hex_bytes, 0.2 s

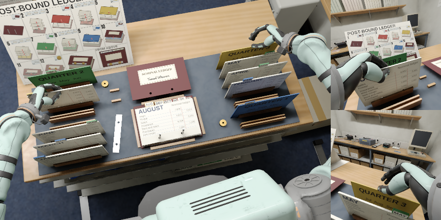R 306 958 577, -63 78 1, -12 -10 99, 14, tips 13 26 105, 18 53 105, 3 53 105. L -335 986 390, 56 77 30, 29 16 -94, 0, tips 15 -46 97, 18 -56 106, 3 -55 106. Base. Camera 1132, 1 95 33, 100 -1 0

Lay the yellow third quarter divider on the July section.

8037FC7FE800800800D4C8008008008008008008008008009337B078885380F84CFFF8008008008018158008058247EE800800800
